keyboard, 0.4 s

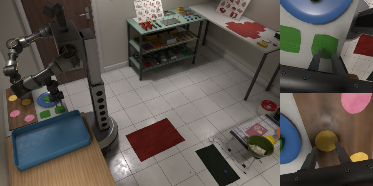R -974 1311 1373, 0 100 0, -89 0 -45, 47. L -662 1322 1298, 0 100 0, 89 0 45, 28. Base. Camera 1376, 0 67 74, 100 -1 0

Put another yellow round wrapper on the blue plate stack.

R> f20
